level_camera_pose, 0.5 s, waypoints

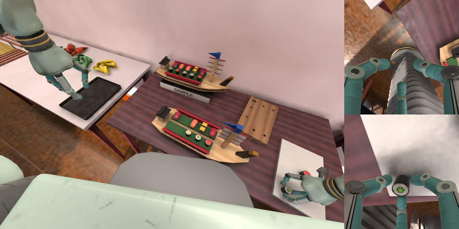R 499 624 51, -18 98 5, 26 9 -96, 37, tips 0 -27 147, 23 13 146, -23 13 146. L -332 303 325, 0 100 0, 52 0 85, 46, tips 0 31 146, 27 -16 147, -27 -16 147. Base. Camera 661, 0 81 59, 100 0 0
R625656263482598505526509404037t500500500i500500500m500500500 L417576331500600500552500585046t500500500i500500500m500500500 B500500500

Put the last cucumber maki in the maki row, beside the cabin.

R625657263482598505526509404028t500505500i496498500m504498500
